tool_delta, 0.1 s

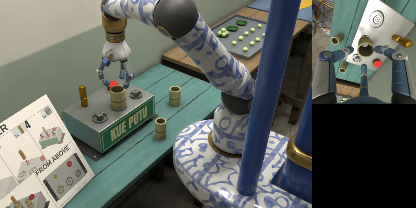R -130 609 1005, -1 100 -1, -72 0 70, 58, tips 0 -37 146, 32 18 146, -32 19 146. Base. Camera 1573, 0 57 82, 100 0 0

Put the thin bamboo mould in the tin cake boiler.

R480469485500499503498t500501500i499500500m501499500 B500500500
